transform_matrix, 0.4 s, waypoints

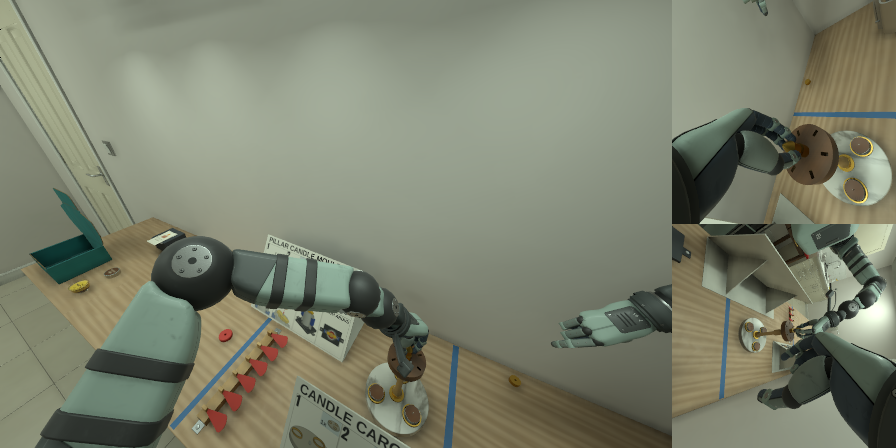R 442 -437 321, 35 11 -93, -28 96 1, 33, tips 13 7 104, 13 71 105, 5 36 62, -9 34 55. L 447 -136 242, -1 1 -100, -50 87 2, 9, tips 13 -29 104, 20 -51 105, 4 -50 105, -8 -34 51. Base. Camera 145 3 748, 85 7 -51, 8 -100 0
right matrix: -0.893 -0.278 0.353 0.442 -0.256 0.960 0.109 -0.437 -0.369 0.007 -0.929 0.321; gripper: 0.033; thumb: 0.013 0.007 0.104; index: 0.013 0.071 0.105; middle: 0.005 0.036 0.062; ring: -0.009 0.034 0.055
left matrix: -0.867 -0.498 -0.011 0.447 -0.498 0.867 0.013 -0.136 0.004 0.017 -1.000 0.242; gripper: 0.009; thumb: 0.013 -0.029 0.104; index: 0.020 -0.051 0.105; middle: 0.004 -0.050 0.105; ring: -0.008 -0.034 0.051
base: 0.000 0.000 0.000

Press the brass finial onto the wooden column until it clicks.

right matrix: -0.893 -0.278 0.353 0.442 -0.256 0.961 0.109 -0.437 -0.369 0.007 -0.929 0.321; gripper: 0.034; ring: -0.008 0.034 0.055
left matrix: -0.867 -0.498 -0.011 0.448 -0.498 0.867 0.013 -0.135 0.003 0.016 -1.000 0.245; gripper: 0.000; thumb: 0.014 -0.043 0.099; index: 0.018 -0.041 0.102; middle: 0.005 -0.043 0.102; ring: -0.008 -0.034 0.048
